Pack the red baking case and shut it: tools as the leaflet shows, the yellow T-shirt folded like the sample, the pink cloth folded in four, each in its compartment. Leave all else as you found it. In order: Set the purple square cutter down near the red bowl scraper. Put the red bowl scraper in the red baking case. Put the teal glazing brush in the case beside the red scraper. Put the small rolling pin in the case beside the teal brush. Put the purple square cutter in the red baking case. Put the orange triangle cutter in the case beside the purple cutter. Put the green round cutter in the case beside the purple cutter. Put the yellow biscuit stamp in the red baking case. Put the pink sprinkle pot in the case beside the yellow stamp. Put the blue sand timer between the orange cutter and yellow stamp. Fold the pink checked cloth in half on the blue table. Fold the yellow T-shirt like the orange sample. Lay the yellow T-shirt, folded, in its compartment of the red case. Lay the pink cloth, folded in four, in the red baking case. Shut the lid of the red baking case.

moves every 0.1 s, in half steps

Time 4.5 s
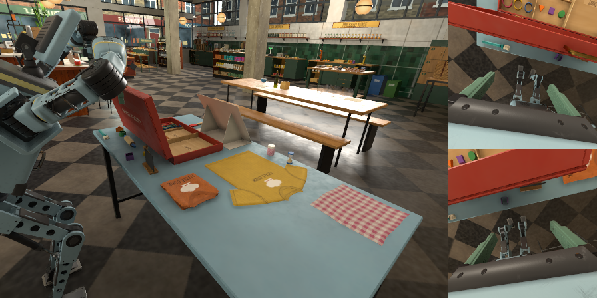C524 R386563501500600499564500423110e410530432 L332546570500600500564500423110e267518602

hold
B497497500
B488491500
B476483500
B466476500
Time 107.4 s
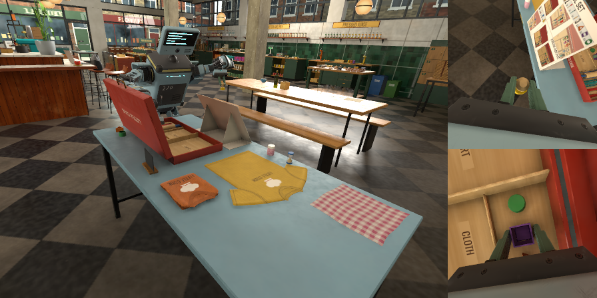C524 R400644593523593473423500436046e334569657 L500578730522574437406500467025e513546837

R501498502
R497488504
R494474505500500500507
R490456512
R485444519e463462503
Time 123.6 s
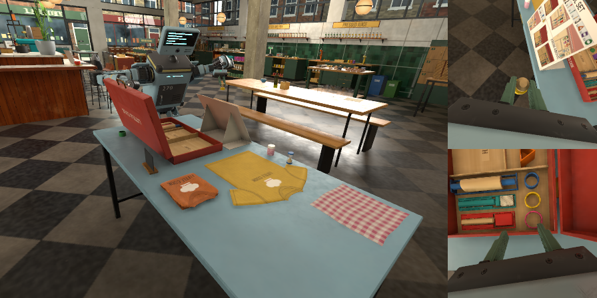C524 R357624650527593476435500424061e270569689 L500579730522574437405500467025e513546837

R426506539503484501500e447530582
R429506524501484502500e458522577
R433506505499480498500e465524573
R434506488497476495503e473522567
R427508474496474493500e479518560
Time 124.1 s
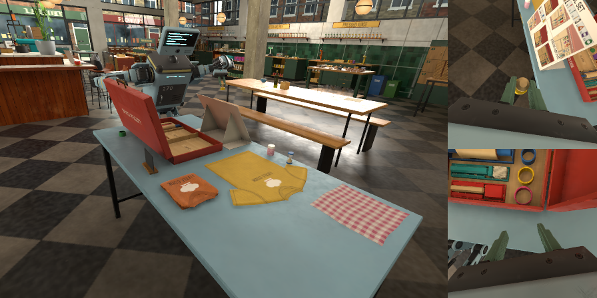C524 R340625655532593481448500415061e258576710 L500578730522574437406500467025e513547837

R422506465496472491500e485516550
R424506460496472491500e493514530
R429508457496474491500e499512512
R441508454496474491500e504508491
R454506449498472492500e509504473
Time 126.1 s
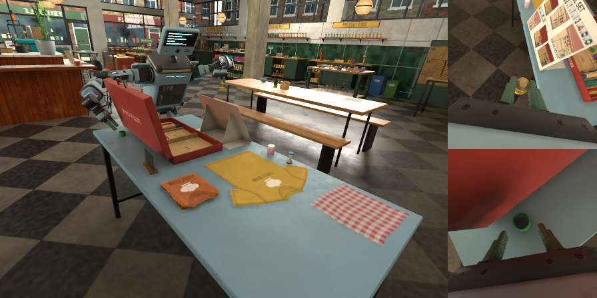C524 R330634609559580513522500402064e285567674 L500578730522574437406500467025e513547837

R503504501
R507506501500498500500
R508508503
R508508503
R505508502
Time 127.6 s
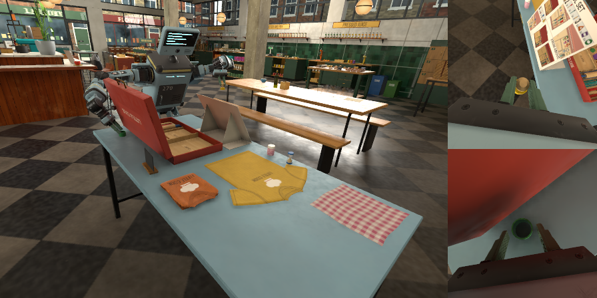C524 R336641611558580513523500403058e287568673 L500578730522574437406500467025e513547837

R507508501
R507508501
R508510503
R506510504
R505508502500500500497
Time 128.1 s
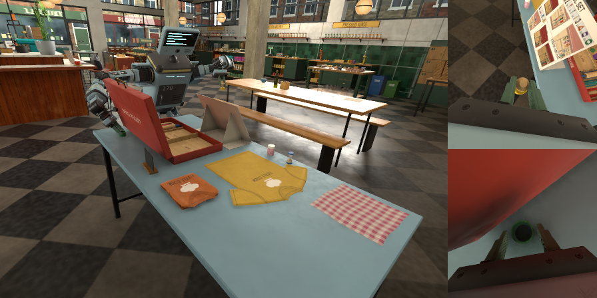C524 R337643611558580513523500403057e288569672 L500578730522574437406500467025e513547837

R505508502
R507510501
hold
hold
hold
R500502500500500500473
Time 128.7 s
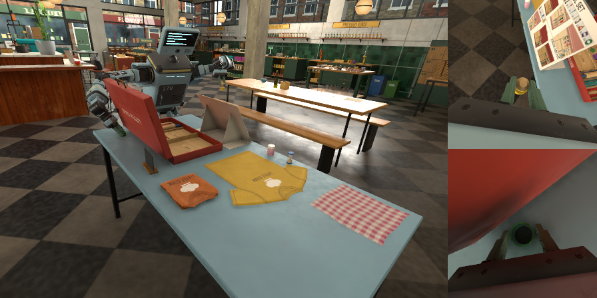C524 R339644611558580513523500403055e288569672 L500578730522574437406500467025e513547837

R500502500
R500500500501500497500
hold
R500500500500500500500
hold
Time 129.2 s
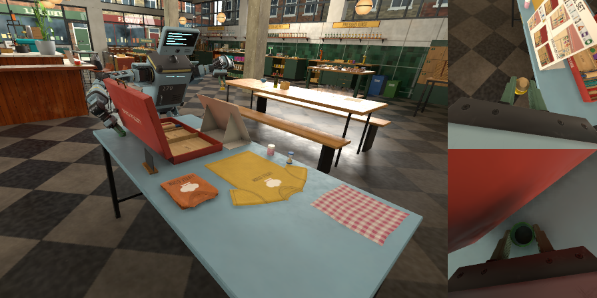C524 R338645611559580514523500403044e289570672 L500578730522574437406500467025e513547837

hold
hold
R484484495
R466466490
R451454496
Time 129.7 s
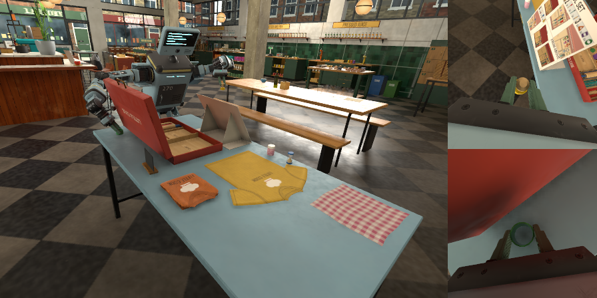C524 R334640610559580513523500403044e287569673 L500578730522574437406500467025e513547837

R443450506501502502500
R439456526500512504500
R439468544500520504500
R440476555500524504500
R446480558501524506500e432518588
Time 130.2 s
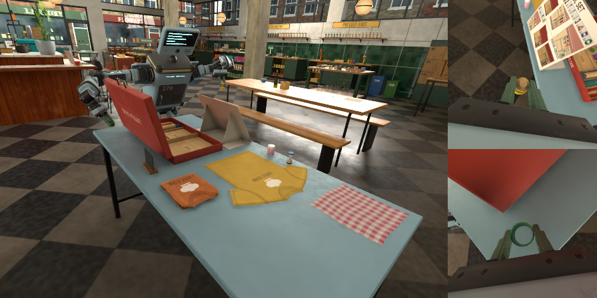C524 R317630620557582504507500400044e270569688 L500578730522574437405500467025e513547837

R460486563500524509500e441520588
R475490566500526509500
R491492572502528508500
R506494578502528508500
R519494573502528508500
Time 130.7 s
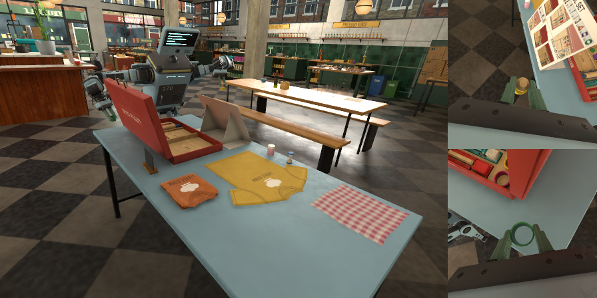C524 R313628638549587492484500401043e257571712 L500578730522574437406500467025e513547837

R532492564502528508500e482494554
R547492554504528509500e493492526
R562492547506528508500e499488503
R576492545505528506500e504488485
R584490543505528506500e508488467
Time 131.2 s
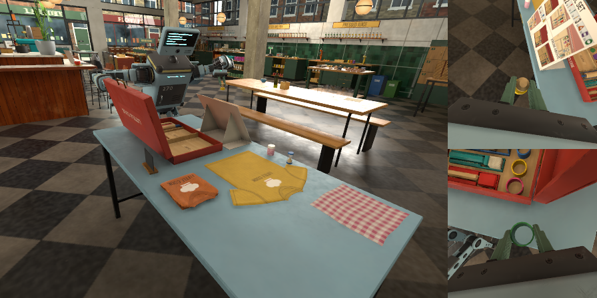C524 R330625654536591482455500411043e255569718 L500578730522574437406500467025e513547837

R586492537505528506500e520494443
R581492527505528506500
R567492509504526503500
R557494494500522500500
R557494476496518497500
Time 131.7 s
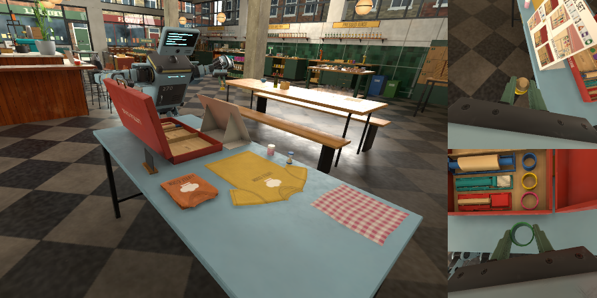C524 R349623657528593476436500423043e262567701 L500578730522574437406500467025e513547837

R562492462496516496500
R569494450495516494500
R573494441492516493500
R575492435492516493500
R575492431492514493500
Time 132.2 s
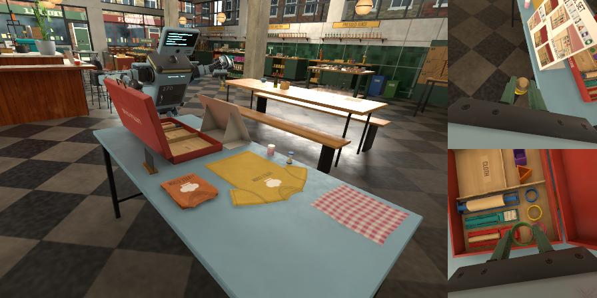C524 R366622643529590468426500433043e277567681 L500578730522574437406500467025e513547837

R573496427492514493500e570494438
R569496427495514494500
R562496428493512495500
R559500430493510495500
R553500427493506495500
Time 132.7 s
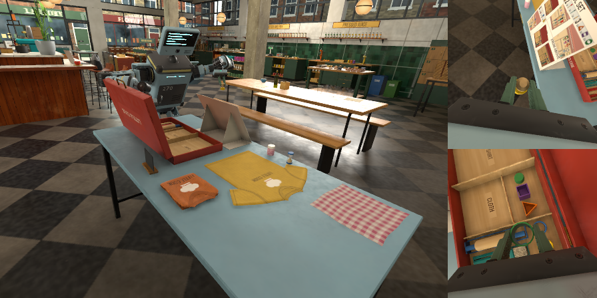C524 R386621621529586458418500443043e296567667 L500578730522574437406500467025e513547837

R551500423493504495500
R548504422494504496500
R547506420492502497500e560500477
R543506420491502496500e562500480 Le498496501
R541506421493504495500
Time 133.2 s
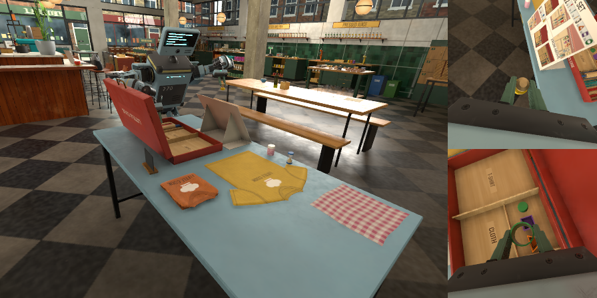C524 R399622600531582452416500446043e313568660 L500578730522574437406500467025e513547837

R539510427494504496500
R537518430492502497500
R535530436
R530544444
R521544458
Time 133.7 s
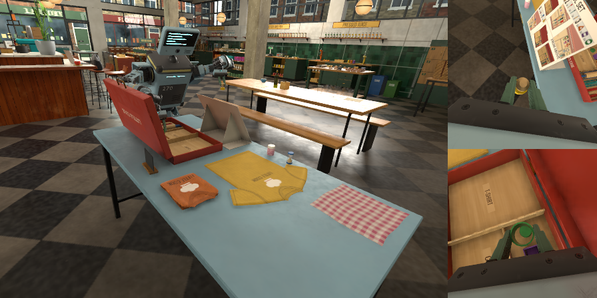C524 R409631583532580449415500447043e331573657 L500578730522574437406500467025e513546837

R512536471
R506520486
R500506496
hold
hold
hold
